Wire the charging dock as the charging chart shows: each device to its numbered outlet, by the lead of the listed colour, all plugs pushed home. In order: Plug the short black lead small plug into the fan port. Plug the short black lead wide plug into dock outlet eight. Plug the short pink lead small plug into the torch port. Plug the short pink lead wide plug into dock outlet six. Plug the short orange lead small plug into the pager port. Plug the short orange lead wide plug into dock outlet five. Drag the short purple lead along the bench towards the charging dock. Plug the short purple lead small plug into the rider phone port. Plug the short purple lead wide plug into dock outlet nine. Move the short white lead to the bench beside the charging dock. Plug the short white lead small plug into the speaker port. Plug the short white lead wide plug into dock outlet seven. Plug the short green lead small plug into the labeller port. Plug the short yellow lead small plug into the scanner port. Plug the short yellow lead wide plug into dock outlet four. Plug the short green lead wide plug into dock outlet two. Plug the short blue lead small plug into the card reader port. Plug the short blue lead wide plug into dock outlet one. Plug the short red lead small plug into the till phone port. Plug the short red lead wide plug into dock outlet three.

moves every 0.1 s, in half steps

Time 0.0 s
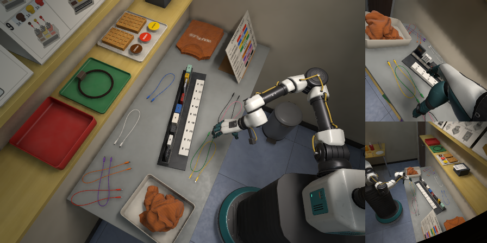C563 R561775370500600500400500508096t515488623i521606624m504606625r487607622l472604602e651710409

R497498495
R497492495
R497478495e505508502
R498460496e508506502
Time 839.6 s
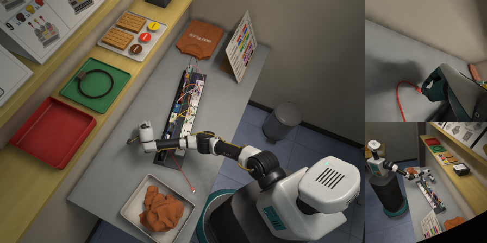C563 R452828397516599503454505589000t515542623i517553624m507544567r490542559l478541554e536773360

R503484500i500498501
Rt500501501
Rt500501500
R504494498t500506498i501494498m500500499r500500499
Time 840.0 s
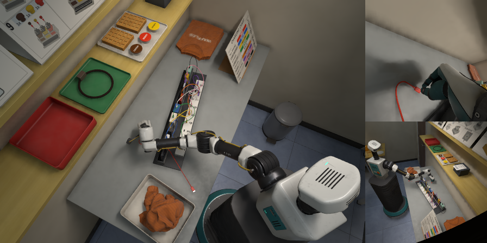C563 R452827398516599503454505589000t515541625i516553626m507544574r490540566l479539560e537772361

R504482498t501510497i502491497m500500497r500500497l500500498e497486498
R503468500t500506498i501495498e497472495
R501458498m500500497r500500497l501500497e493462492
R502468497m500500497r500500497l501501498e495468491
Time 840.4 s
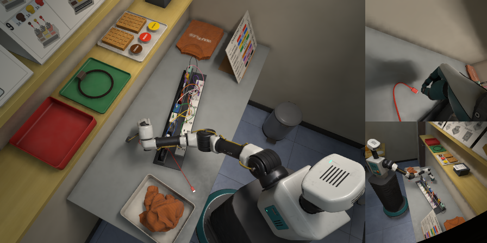C563 R452821398516599503454505589000t515542624i517553626m507544571r490540563l479539557e537768361

Rm500500497r500501498
Ri501496499r500501498l500501499
Rl500501499
hold
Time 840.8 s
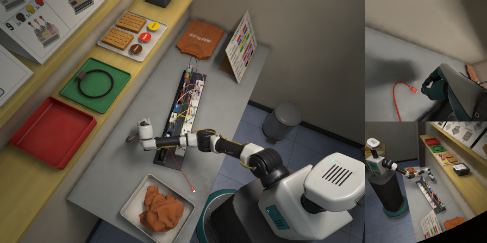C563 R452821397516599503454505589000t515542624i517553626m507544568r490541561l479540555e537766360

hold
Rt500504498
Rt500502499i499500499
Rt499488502i498515502m500500501
Rt499470503i498533502m500500503r500500502l500499501
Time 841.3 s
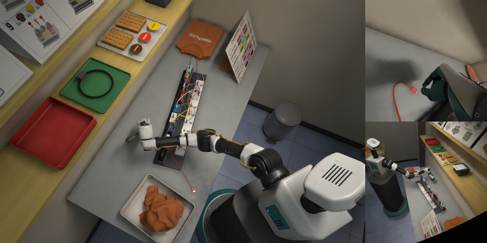C563 R452821397516599503454505589000t514537625i516561627m507544569r490541561l479541555e537766360

Rt500452500i497547498m500500502l501499502
Rt501460498i499534497m500500502l501498503
Rt502474496i501523495m499500504r500500502l500499503
Rt501487497r500500502
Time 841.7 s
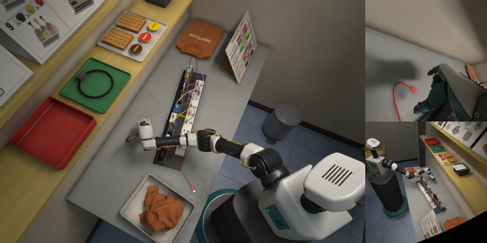C563 R452821398516599503454505589066t515492624i515603624m506544573r490541564l479539558e537766360

Ri501504499m500500503r500500502
Ri500501500r500500502l500500501
hold
Rr500499501
Rt500503501i500499501
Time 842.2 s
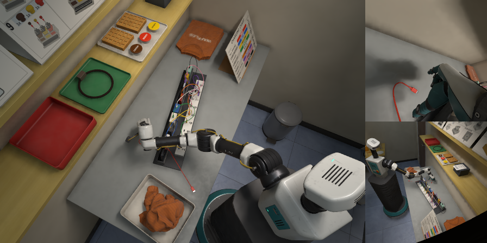C563 R452821398516599503454505589073t515487623i515606624m506544575r490541566l478539559e537766360

Rt500516501i500488502
Rt500516500i500488502
Rt500513498i500488501
Rt500509493
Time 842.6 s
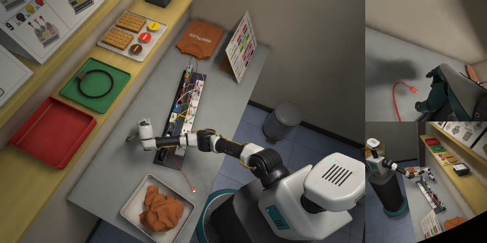C563 R452821398516599503454505589049t516504623i515591628m506544575r490540566l478539559e537766360

Rt500511486i500499498
Rt500510485i500496490
Rt501511489i500492486
Rt501511495i501490483
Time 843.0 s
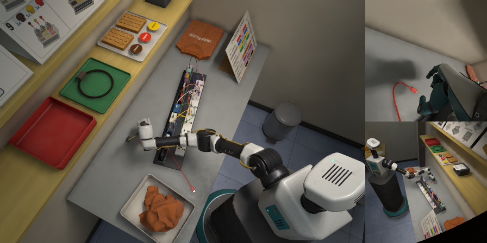C563 R452821398516599503454505589033t516516608i515584619m506544575r490540566l478539559e537766360

Rt501508498i501490489
Rt500505499i501489495
Rt500503500i501490499
Rt500499500i501495500
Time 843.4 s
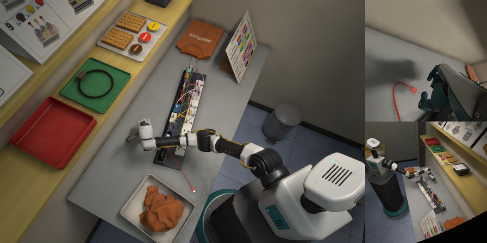C563 R452821398516599503454505589018t517525606i517571608m506544575r490540566l478539559e537766360

Ri500495500
Rt500501500i500497500
Rt500503500
hold
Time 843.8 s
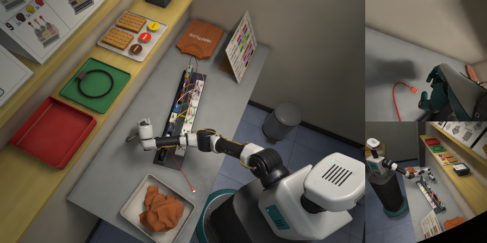C563 R452821398516599503454505589015t517525607i517566608m506544575r490540566l478539559e537766360

Rt500501499i500497499m500500499r500500499
Ri500499500m499500500r499500500
Rt500501499i500498499m500500499
Rt501501500i500501500m500500501r500500501
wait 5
Rm500500499
hold
hold
hold
R506502499500504500500
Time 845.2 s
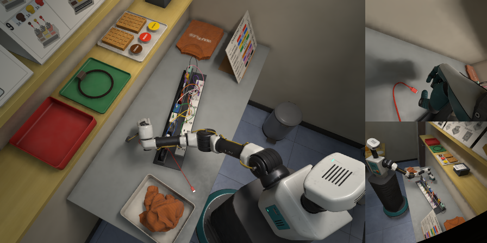C563 R452821398516599503454505589012t518528606i518566607m506544574r490540566l478539560e537766360

R506508499501506498500
R506514499501508498500
R506514499503508500500
R506514499502508501500
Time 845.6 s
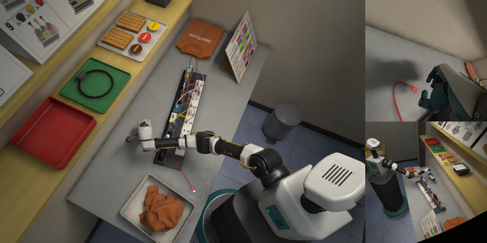C563 R452824398517599503458505591012t518528606i518566607m506544574r490540566l478539560e535767358

R506514499502508501500
R506512502501510498500
R507514501501510498500
R506514499501508498500
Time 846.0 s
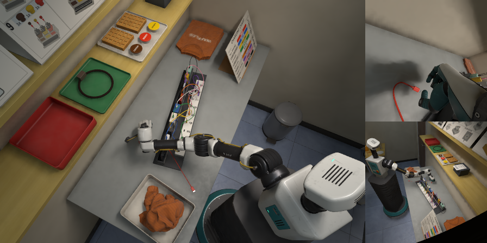C563 R453827398517598502464504593012t518528606i518566607m506544574r490540566l478539560e533767354

R506512499503508500500
R504506498
R504500498
hold
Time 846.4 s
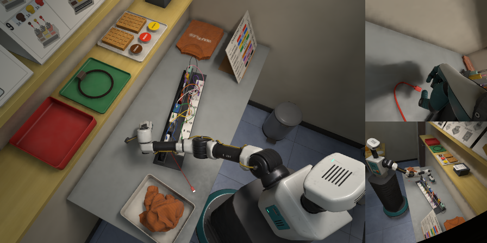C563 R453830398518598503467503594012t518528606i518566607m506544574r490540566l478539560e531767352

hold
R506494502
R511494509500502500500 B501501503
R519496518 B503502506
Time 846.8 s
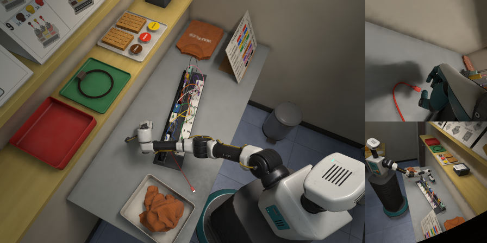C563 R454830399518598503468503595012t518528606i518566607m506544574r490540566l478539560e531767352

R526496526500504500500 B505503509
R529496534500504500500 B506503511
R536494542500506500500 B507504514
R542496550500506500500 B509505516
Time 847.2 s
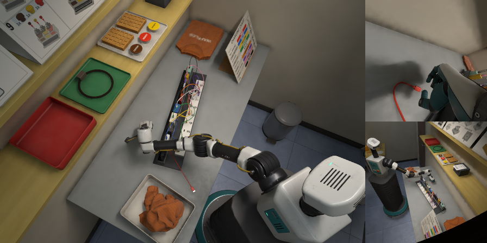C563 R454830399518598503467503595012t518528606i518566607m506544574r490540566l478539560e532767354

R549496557500508500500 B510506518
R551494560500508500500 B510506519
R553494564500508500500 B511507520
R555494567500508500500 B511507521
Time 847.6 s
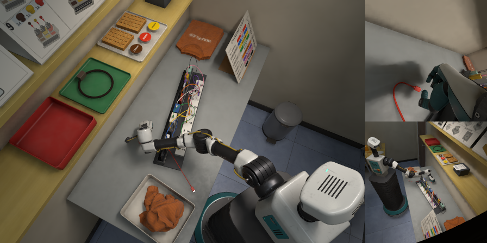C563 R454830399518598503467503594012t518528606i518566607m506544574r490540566l478539560e533763358

R554496565500510500500 B511507521
R555494564500510500500 B511507521
R554494562500508500500 B511506520
R549494559500508500500 B510506519
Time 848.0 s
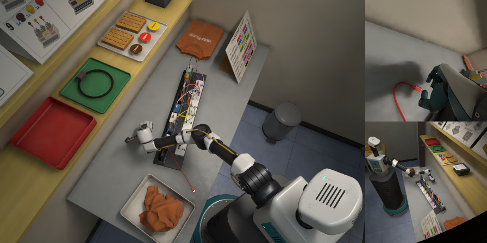C563 R453830398518598503467503594012t518528606i518566607m506544574r490540566l478539560e531755360

R545494554500508500500 B509506518
R543494550500506500500 B508505516
R537492539500504500500 B507504513
R530494532500504500500 B506503511
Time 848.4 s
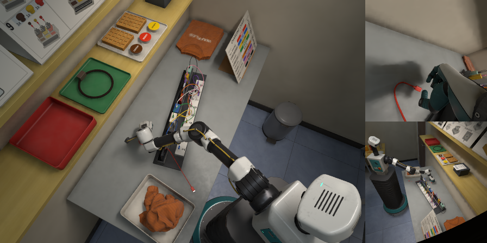C563 R453830398518598502467504594012t518528606i518566607m506544574r490540566l478539560e528747360

R522494523500504500500 B505503508
R514494514 B503501505
hold
hold
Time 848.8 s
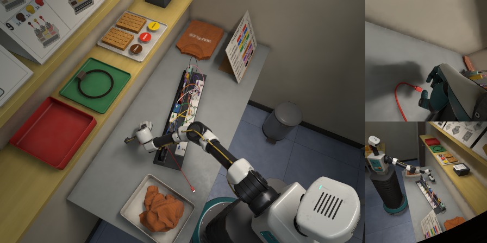C563 R453830398518598502467504594012t518528606i518566607m506544574r490540566l478539560e526744359

hold
hold
hold
hold
R505504493
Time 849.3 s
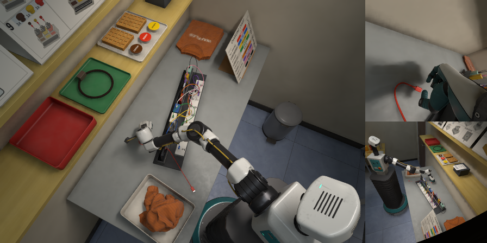C563 R453830398518598502467504594012t518528606i518566607m506544574r490540566l478539560e526744359

R505516493
R506526492
R504524492
R504524492
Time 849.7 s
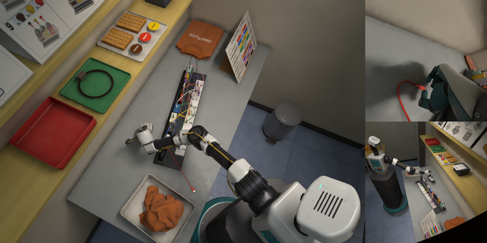C563 R453835398518598502467504594012t518528606i518566607m506544574r490540566l478539560e527751356

R505520493
R505512496
hold
hold
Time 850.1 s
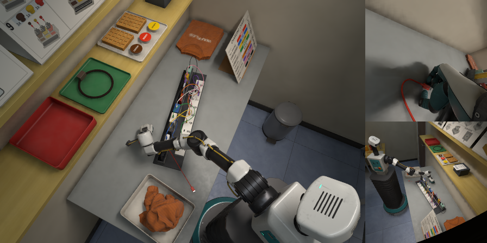C563 R453838397518598502467504594012t518528606i518566607m506544574r490540566l478539560e527756352

hold
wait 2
R503494495
R502492493
hold
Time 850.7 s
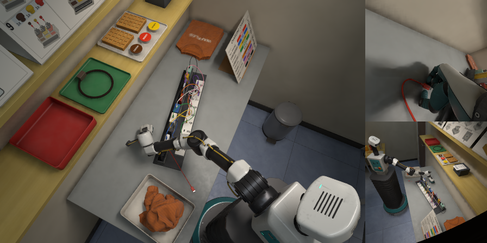C563 R453838397518598502467504594012t518528606i518566607m506544574r490540566l478539560e527756353

hold
hold
R503496497
R502498499
hold
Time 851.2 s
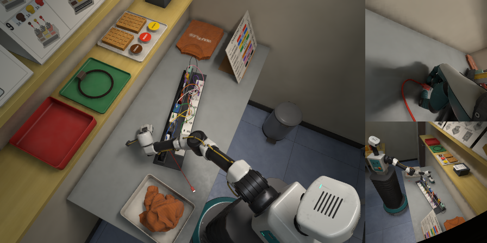C563 R453838397518598502467504594012t518528606i518566607m506544574r490540566l478539560e526756352

R503496497
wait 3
R503496497
hold
hold
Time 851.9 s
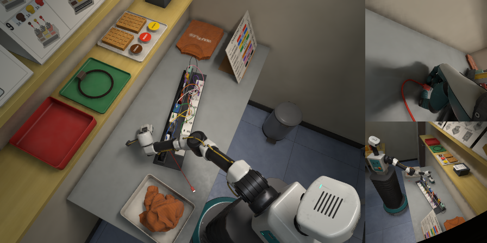C563 R453839397518598502467503594012t518528606i518566607m506543574r490540566l478539560e526757352

hold
Ri500501501
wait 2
Rt500505501i500496501
hold
Rt500504500i500495500
R503498495500498500500t500502500i501495500
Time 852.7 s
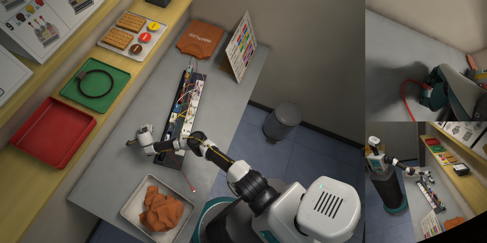C563 R453838398517598503467503594006t518532607i518562608m506543574r490540566l478539560e526757352

Rt500502500i501495500
Rt500498500i501495500
Rt500499499i500499500r500500499
Rt500502497i500498498m500500498r500500498l501501498
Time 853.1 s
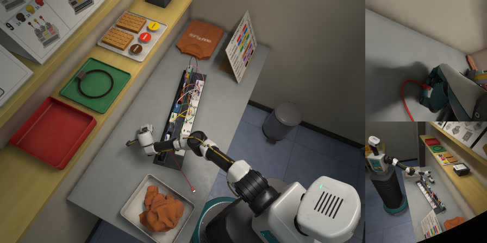C563 R453839398517598503466503594005t518531607i519558608m506543574r490540566l478539560e526757352

Rt500505497m500500497r500500497
Rt500505498i500497499m500500497r500500497l501501497
Rm500500497r500500497
Rt500502500m500500497r500500497l500500498
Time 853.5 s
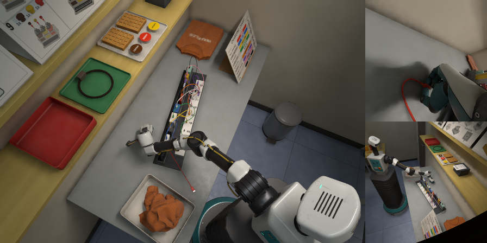C563 R453839397518598503466503594000t518535605i519556606m506543570r490540563l479540557e526757352

R503496497t500502500i500497500m500500497r500500497l500500498
Rm500500497r500500497l500500498
Rt501503500m500500497r500500497l500501498
R503498495t501504499i501497500m500500497l500501498
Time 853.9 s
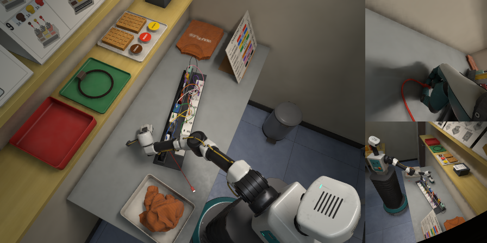C563 R453839398517598503466503594000t518535605i519555606m507544567r490540559l479540554e526757352

Rm500500497r500501498l500501498
Rm500501498r500501498l500501498
Rm500501498
Ri500497499r500501499
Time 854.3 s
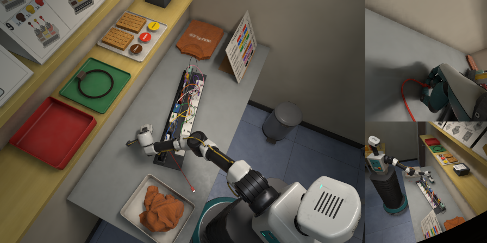C563 R453839397517598503466503594000t518536606i520555607m507544564r490541557l478541552e526757351

Rm500501499
hold
R505498496t500504498r499501499
hold
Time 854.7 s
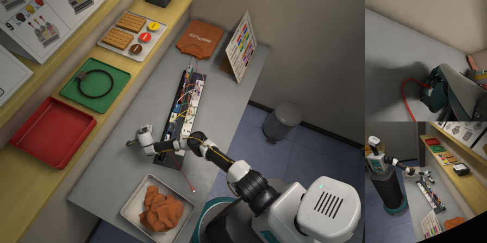C563 R453839397517598503466503594000t518536606i519555606m507545563r490542557l478542551e526757352

hold
R505496496
hold
R505498496
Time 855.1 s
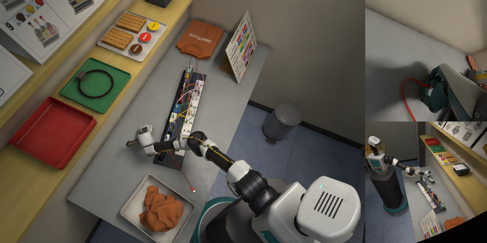C563 R453839397517598503466503594000t518536606i519555606m507545563r490542556l478542551e526757352

hold
hold
R503490497t501505498r500501500
R505486496
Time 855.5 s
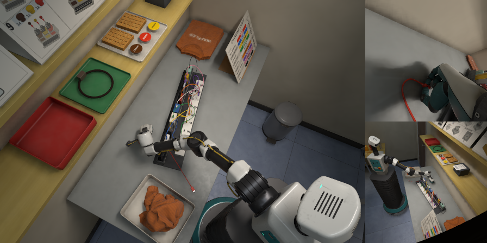C563 R453839397517598503466504594000t518536606i519555607m507545563r490542556l478542551e526757352

R503478497i500496499
R503474497t501503499i500497500
R502470499t500502499i500499500m500499502r500500501l501500501
R503472497m500499503r500499502l501499502
